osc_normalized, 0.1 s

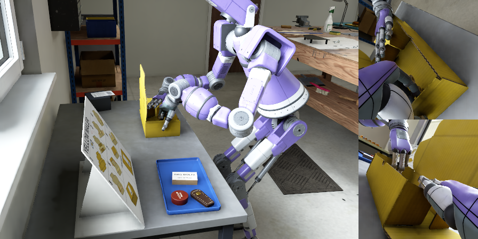R 455 -138 4, 16 51 -85, 53 68 51, 29, tips 51 105 75, 27 144 97, 4 154 102, -17 145 97. L 475 91 44, 34 13 -93, 0 99 15, 18, tips 15 -31 123, 23 -65 125, 6 -63 123, -10 -42 59. Base. Camera 703 1444 655, -20 -90 -39, -98 21 2

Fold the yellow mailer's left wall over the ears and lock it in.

[0.000, 0.000, 0.000, 0.000, 0.000, 0.000, 0.38, 0.000, 0.000, 0.000, 0.000, 0.000, 0.000, 0.000, 0.000, 0.000, 0.000, 0.000, 0.000, 0.000, 0.000, 0.000, 0.000, 0.000, 0.000, 0.95, 0.000, -0.008, -0.005, 0.000, 0.000, 0.000, 0.000, 0.000, 0.000, 0.000, 0.000, 0.000, 0.000, 0.000, 0.000]
